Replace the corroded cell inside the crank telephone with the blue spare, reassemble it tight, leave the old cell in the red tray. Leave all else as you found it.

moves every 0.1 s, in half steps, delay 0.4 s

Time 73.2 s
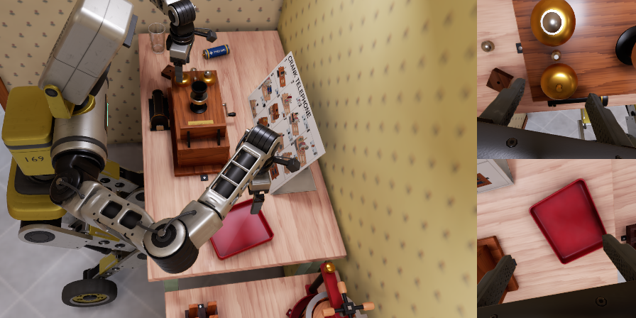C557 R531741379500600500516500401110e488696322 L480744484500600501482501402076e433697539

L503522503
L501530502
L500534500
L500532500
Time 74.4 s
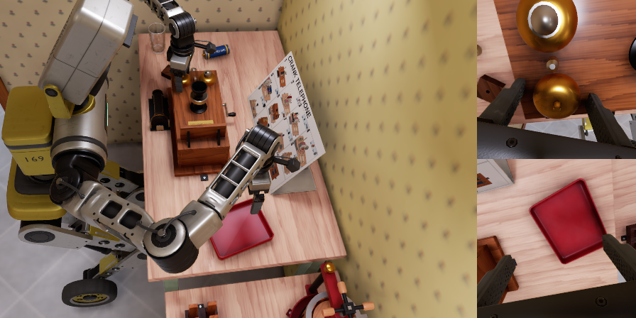C557 R531741379500600500516500401110e488696322 L480755485500600500482500402076e434702540

L501500502500500500490
L500500500500500500490
L500500500500500500490
hold
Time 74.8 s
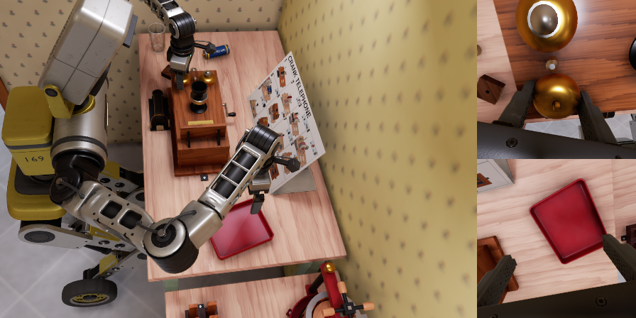C557 R531741379500600500516500401110e488696322 L480755485500600500482500402053e434702540

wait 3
L500482500
L500460500
L500438500e496474493
L501428504500502500500e493470492
L499442515500506500500
L498464532500510500500
L498488559500514500500
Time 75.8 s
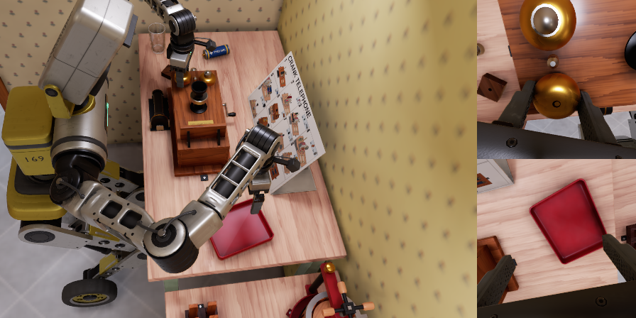C557 R531741379500600500516500401110e488697322 L480749485500600500482500402053e433699540

L497510583500518500500
L497528594500520500500
L496536598502520499500
L496544598502522499500
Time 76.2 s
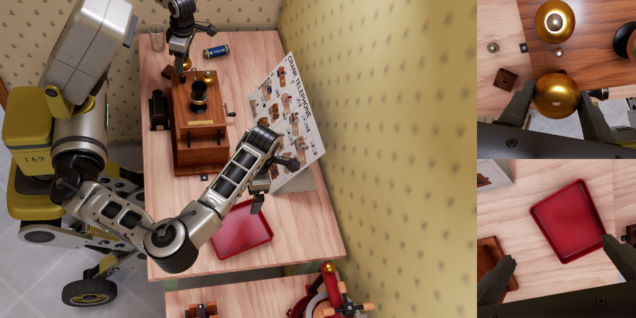C557 R531741379500600500516500401110e488697322 L480738490500600500476500403053e429699541

L495550596502522499500
L497554594502522499500
L497558589502522499500
L497568583502522499500
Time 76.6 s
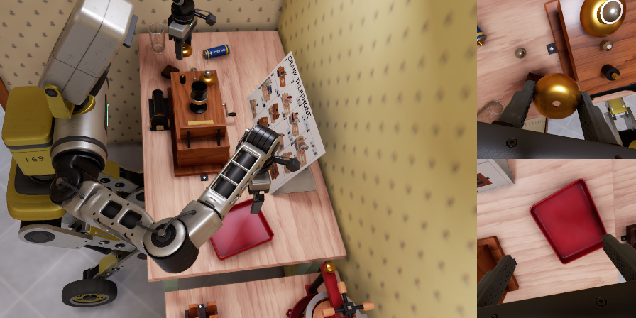C557 R531741379500600500516500401110e488697322 L479744510500600499462500407053e417711546

L497576575502522499500
L498582559500520500500
L501584542500518500500
L501570523502514499500
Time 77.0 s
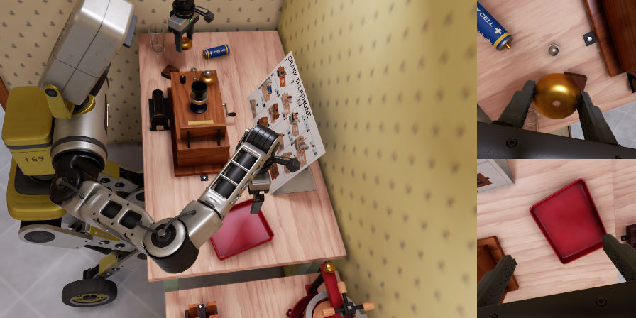C557 R531741379500600500516500401110e488697322 L478757530500600500447500415053e408719546

L500550506502510499500
L500526500
hold
hold
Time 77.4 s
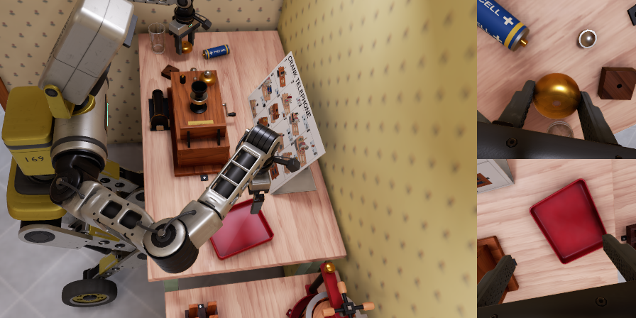C557 R531741379500600500516500401110e488697322 L477774542500600499436499424053e405722546

hold
hold
L500510500
L500518500
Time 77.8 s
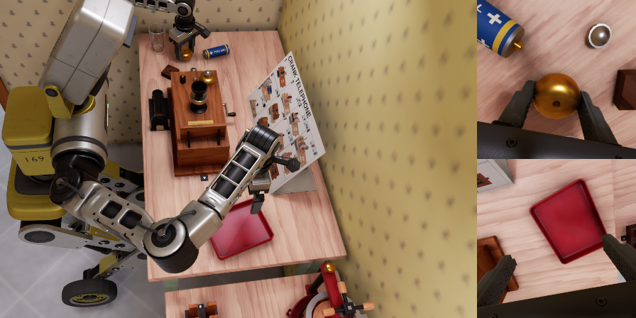C557 R531741379500600500516500401110e488697322 L477779542500600500433500426053e405722546

L500518500
L500512500500500500519
hold
L499502498
hold
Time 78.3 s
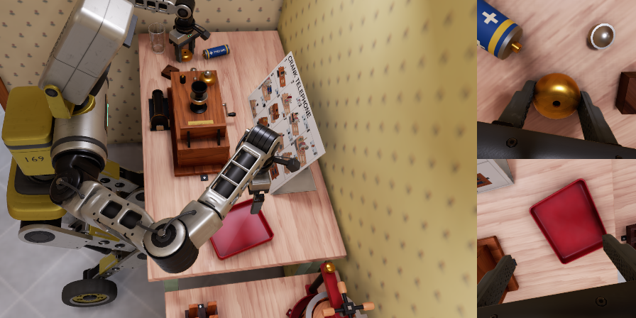C557 R531741379500600500516500401110e488697322 L477782542500600500433500426053e405722546

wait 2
L500476500
L499452498500502500466
L501436489499516498500
L500434475500534500500
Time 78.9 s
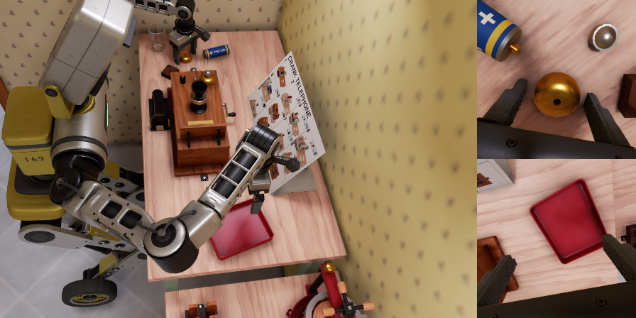C557 R531741379500600500516500401110e488697322 L477783542500600500433500426072e406722546

L502436449500552500500
L503440425500564500500
L503444413500568500500
L504448408500568500500
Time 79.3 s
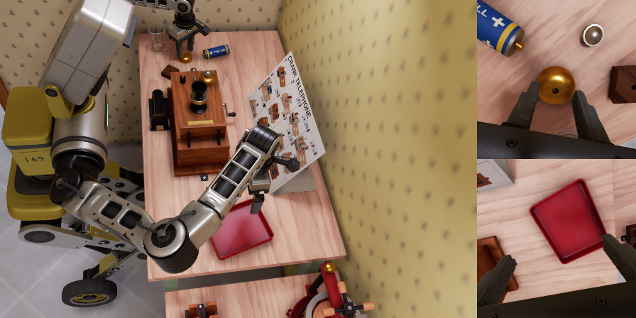C557 R531741379500600500516500401110e488697322 L477772540500600500427500432038e406721546

L503450406500568500500
L503452405500568500500e553464493
L505454404501568502500e560452489
L505456404501566502500
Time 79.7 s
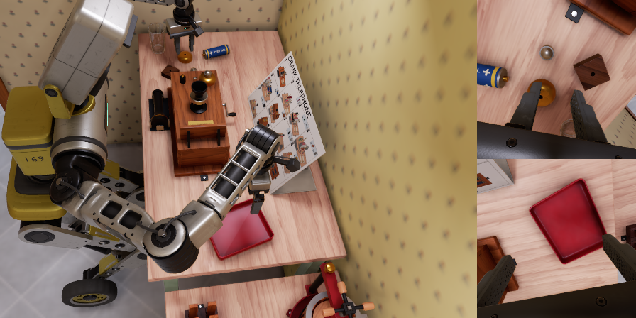C557 R531741379500600500516500401110e488697322 L478759524501600500404501472038e412718546

L503460405498564501500
L503468411498560501500
L501486432498548501500
L502502455498532501500
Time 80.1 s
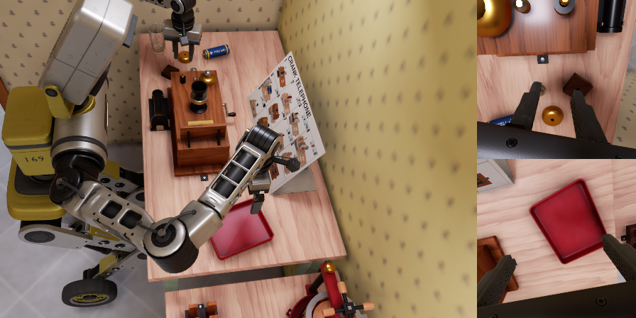C557 R531741379500600500516500401110e488696322 L479749503500600501403500524038e424708544

L501506479498516501500
L500502494
hold
hold
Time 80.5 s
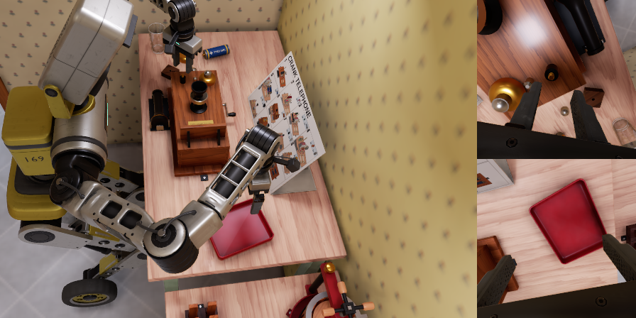C557 R531741379500600500516500401110e488697322 L479744486500600501420500560038e435703540

L503510501
L503522501
L500530500
L500532500
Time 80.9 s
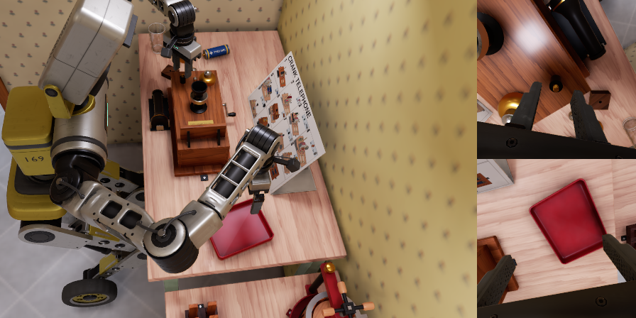C557 R531741379500600500516500401110e488697322 L479744485500600500423500564038e436703540

L500530500e498504501
L500526500
L500518500
L500512500
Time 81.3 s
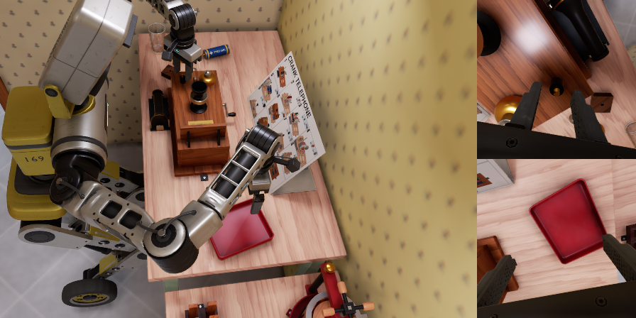C557 R531741379500600500516500401110e488697322 L480749485500600500423500563038e436705541

hold
hold
L500500500499500498462
hold
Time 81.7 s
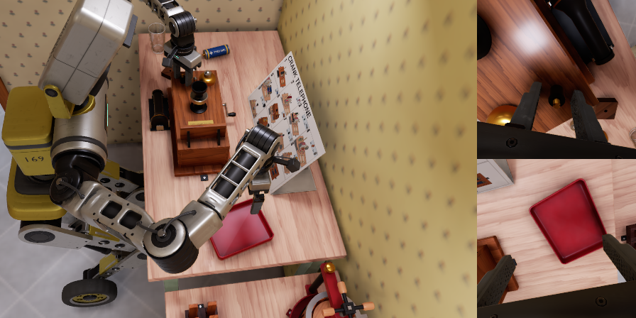C557 R531741379500600500516500401110e488697322 L480754485500600500423500563038e435706541

hold
hold
hold
hold
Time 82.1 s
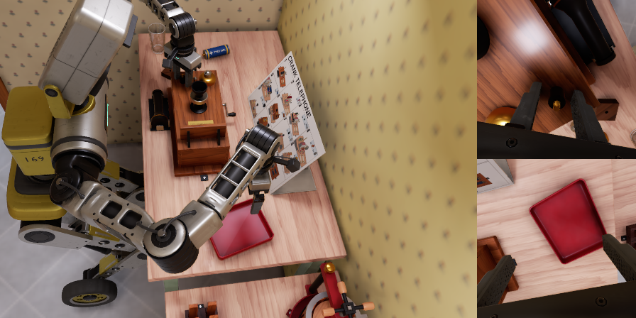C557 R531741379500600500516500401110e488697322 L480755485500600500423500563018e435706541

L500480500
L500458500
L500438500501502502500
L503430503
L513444515500506500500
L524468530502510499500
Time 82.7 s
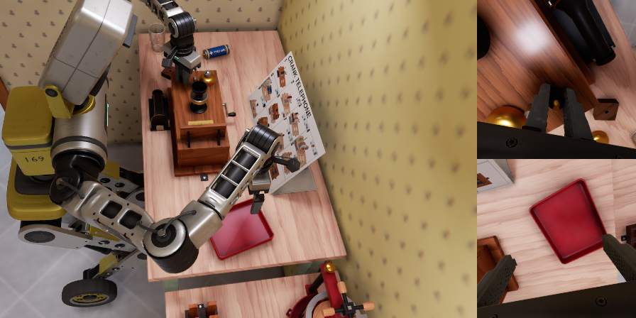C557 R531741379500600500516500401110e488697322 L480752485501600500423501563017e435705541

L543498549500514500500e497506503
L558520563500518500500e497512505
L565538571500520500500
L566548575501520497500
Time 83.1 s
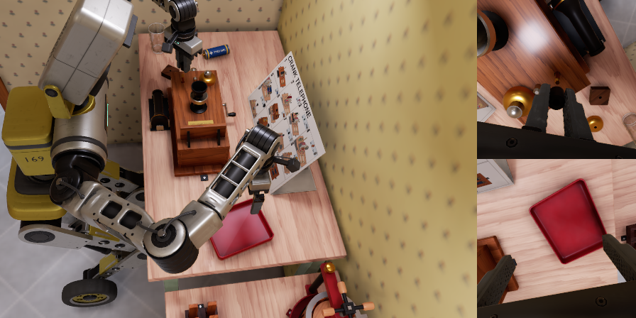C557 R531741379500600500516500401110e488697322 L482739487500600500425500566017e436702540

L566554575501520497500
L566556573502522499500
L565558571502522499500
L565560571501522497500
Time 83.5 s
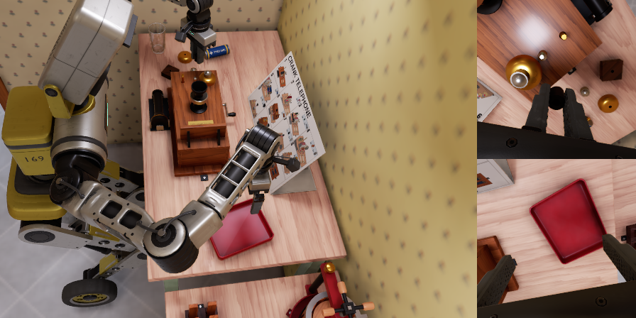C557 R531741379500600500516500401110e488696322 L494744500499600499434500575017e436705541

L563562570501522497500e528512489
L562566568501520497500
L558568561501520497500
L546572552500520500500
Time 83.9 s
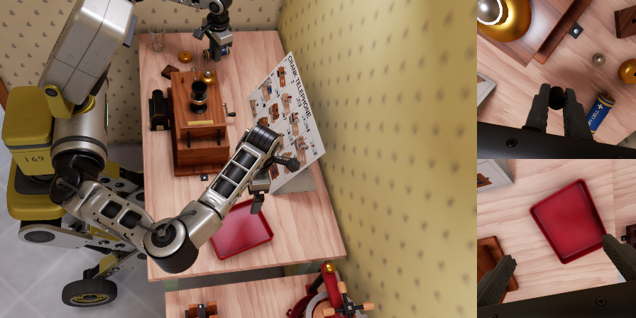C557 R531741379500600500516500401110e488696322 L508756516499600500447500585017e441710540

L529564533502514499500
L514552512501508497500
L505528503
hold
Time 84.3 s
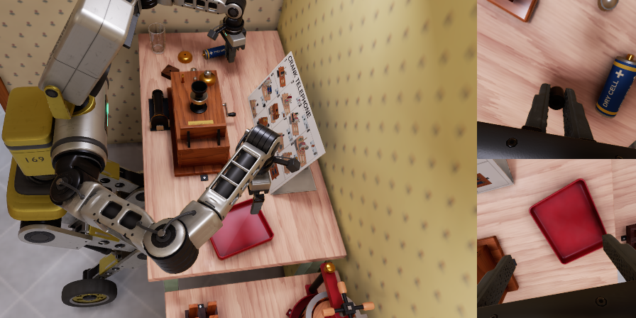C557 R531741379500600500516500401110e488697322 L520770530500600500461500592017e449714536

L500500500
hold
L500502500
L500510500
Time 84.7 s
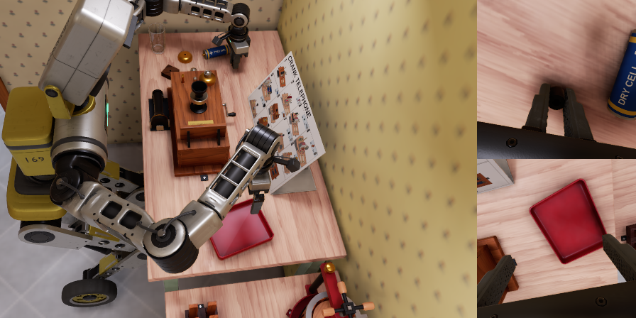C557 R531741379500600500516500401110e488697322 L523779534500600500466500594017e451717535

L500518500
L500518500
L500512500500500500516
hold
hold
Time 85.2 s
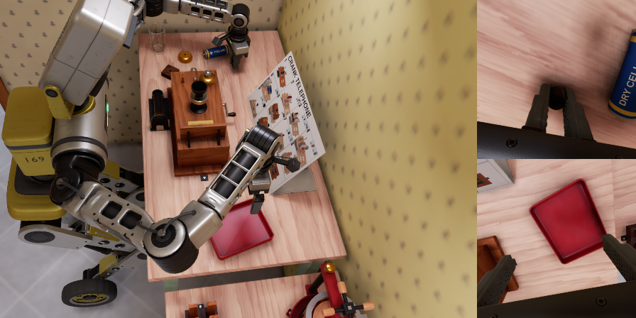C557 R531741379500600500516500401110e488697322 L523780534500600500466500594017e451718535

hold
hold
hold
L500474500
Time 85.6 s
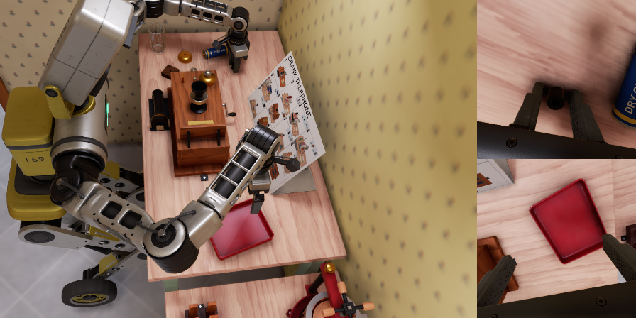C557 R531741379500600500516500401110e488697322 L523783534500600500466500594033e451719535

L499444498500504500508
L499414496500518500500e497464499
L496400493500532500500e495454497
L490396482500538500500
L483404468501540502500
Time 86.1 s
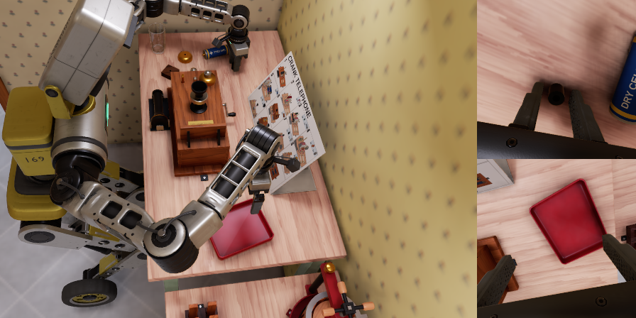C557 R531741379500600500516500401110e488697322 L523777533500600500467500594041e451717536

L476426453501538502500
L470448438500536500500
L458460423500536500500
L452464410500540500500
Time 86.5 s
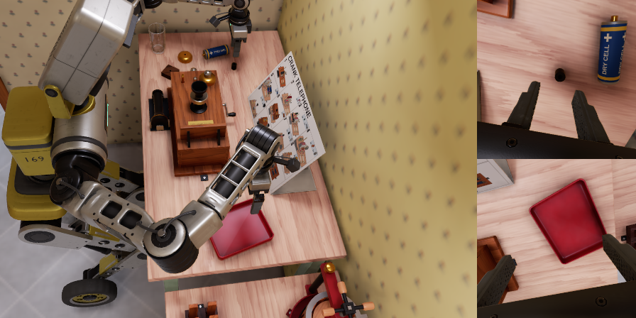C557 R531741379500600500516500401110e488697322 L521755530500600500493500600041e449708535

L451470407499542503500e490484501
L450474405499542503500e497482497
L452478404498540501500e504482492
L455484412498538501500
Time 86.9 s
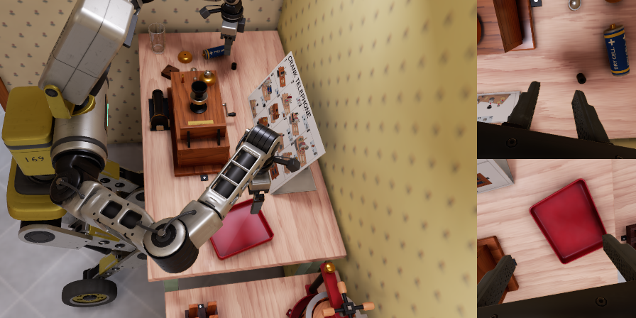C557 R531741379500600500516500401110e488697322 L513745513501600501521499598041e445705537

L466498433498530501500
L478512459501520502500
L491512480
L498504492498502501500
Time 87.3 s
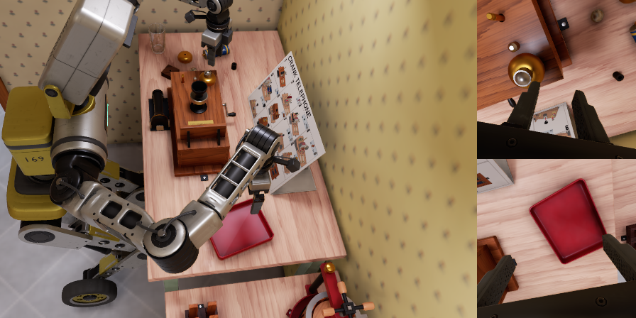C557 R531741379500600500516500401110e488697322 L502740493501600500550499587041e446702535

hold
hold
L500512500
L500526500
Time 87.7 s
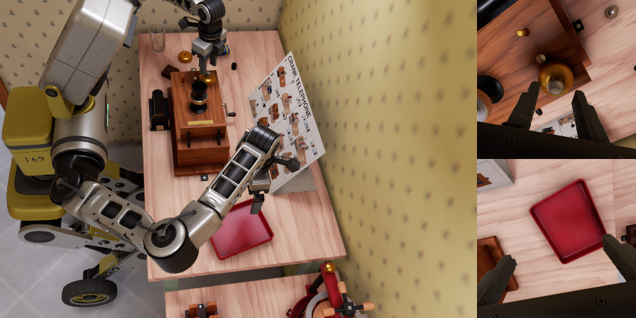C557 R531741379500600500516500401110e488697322 L499742488500600500558500582041e447702535

L500530500
L500526500
L500518500
L500510500
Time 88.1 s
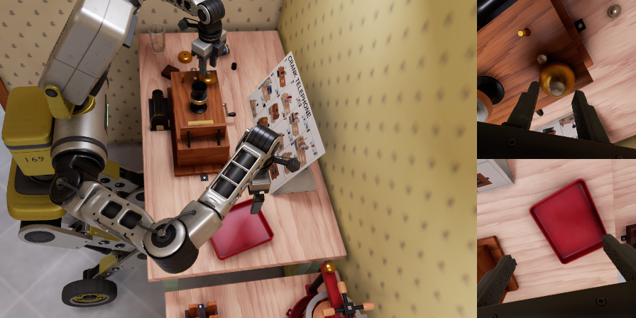C557 R531741379500600500516500401110e488697322 L499744488500600500558500582041e447703535

hold
hold
L500500500500500500460
hold
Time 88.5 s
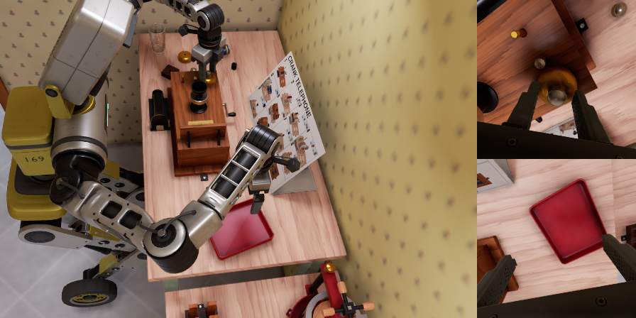C557 R531741379500600500516500401110e488697322 L499749488500600500558500582041e447705536

hold
hold
hold
hold
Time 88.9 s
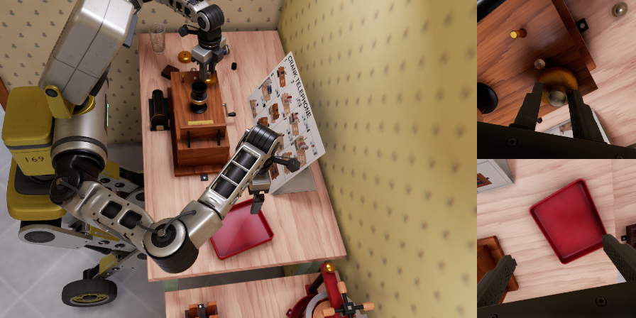C557 R531741379500600500516500401110e488697322 L499749488500600500557500582023e447705536

L500500500500454500500
L500500500500408500500e497488499
L500500500500390500500
L500500500500390500500
L500500500500388500500e496490499
L500500500500388500500
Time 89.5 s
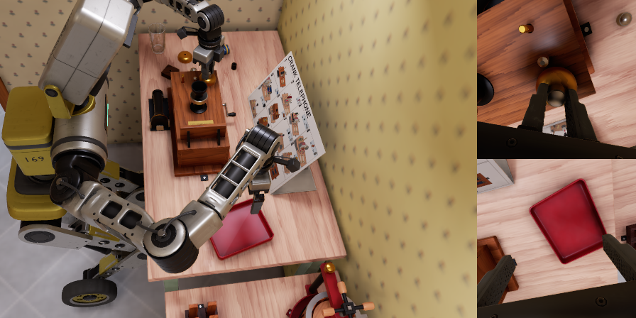C557 R531741379500600500516500401110e488696322 L499749488500600500527500596022e446704536

L500500500500388500500
L500500500500388500500e494488500
L500500500500388500500
L500500500500390500500
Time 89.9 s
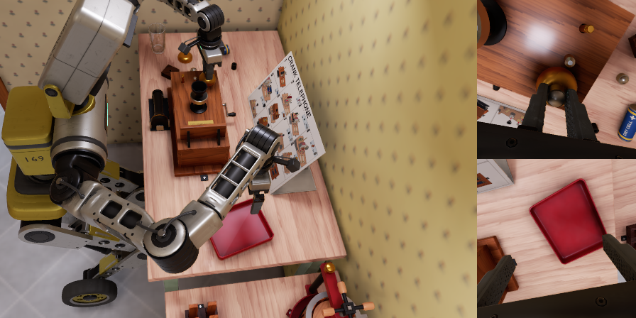C557 R531741379500600500516500401110e488697322 L499749488500600500447500585022e446702535

L500500500500390500500e496490499
L500500500500388500500
L500500500500388500500
L500500500500388500500e495486497
